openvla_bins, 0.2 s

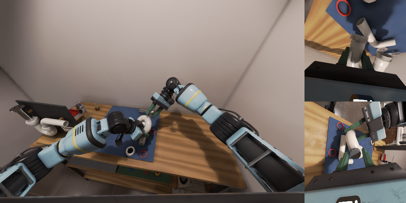R -7 76 582, -60 79 14, -69 -42 -59, 40. L -42 175 573, 49 43 76, -53 -54 65, 35. Base. Camera 1447, 0 -77 -64

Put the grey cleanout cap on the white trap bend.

128 128 128 136 118 127 92 128 128 128 128 128 128 57 128 128 128
